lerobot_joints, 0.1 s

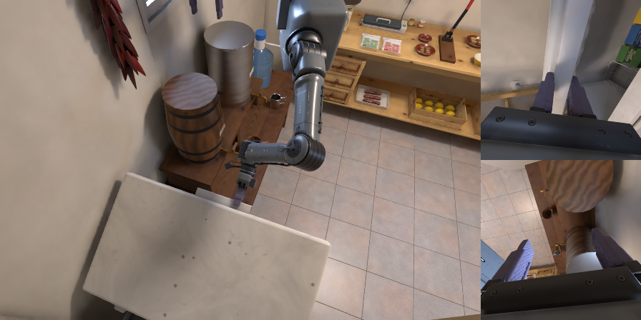R joints 154 5 -115 92 -64 64 -68, 393 20 1560, -1 4 -100, 92 -38 -3, 94. L joints 13 78 -65 115 -51 -92 -83, 278 566 1068, 31 82 -47, -17 -44 -88, 24. Torso joints 675. Base. Camera 273 1041 2077, -1 -56 -83, -100 0 1
{"right_j1.pos": 154.3, "right_j2.pos": 4.5, "right_j3.pos": -115.2, "right_j4.pos": 92.2, "right_j5.pos": -64.2, "right_j6.pos": 64.3, "right_j7.pos": -68.2, "right_grip.pos": 100, "left_j1.pos": 13.1, "left_j2.pos": 77.7, "left_j3.pos": -65.3, "left_j4.pos": 114.8, "left_j5.pos": -51.4, "left_j6.pos": -92.5, "left_j7.pos": -83.4, "left_grip.pos": 26, "t1.pos": 675.2, "forward.pos": 0.0, "left.pos": 0.0, "turn_left.pos": 0.0}

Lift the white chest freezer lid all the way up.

{"right_j1.pos": 154.4, "right_j2.pos": 4.4, "right_j3.pos": -115.2, "right_j4.pos": 92.1, "right_j5.pos": -64.2, "right_j6.pos": 64.3, "right_j7.pos": -68.2, "right_grip.pos": 100, "left_j1.pos": 6.0, "left_j2.pos": 82.8, "left_j3.pos": -56.4, "left_j4.pos": 117.8, "left_j5.pos": -45.4, "left_j6.pos": -89.0, "left_j7.pos": -90.1, "left_grip.pos": 0, "t1.pos": 675.3, "forward.pos": 0.1, "left.pos": 0.1, "turn_left.pos": 0.0}
